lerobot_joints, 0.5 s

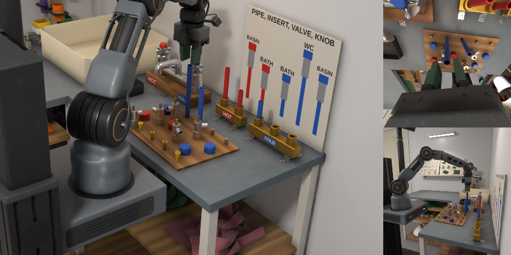R joints -29 34 77 0 68 14, 527 260 974, 0 0 -100, 25 -97 0, 28. Torso joints 450. Base. Camera -546 -1057 1667, 56 67 -48, 79 -62 5
{"j1.pos": -29.1, "j2.pos": 34.5, "j3.pos": 77.1, "j4.pos": 0.2, "j5.pos": 68.2, "j6.pos": 14.3, "grip.pos": 30, "t1.pos": 450.4, "forward.pos": 0.0, "left.pos": 0.0, "turn_left.pos": 0.0}

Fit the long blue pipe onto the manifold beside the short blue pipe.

{"j1.pos": -29.0, "j2.pos": 34.8, "j3.pos": 77.4, "j4.pos": 0.5, "j5.pos": 67.6, "j6.pos": 13.7, "grip.pos": 30, "t1.pos": 450.4, "forward.pos": -0.1, "left.pos": 0.0, "turn_left.pos": 0.0}
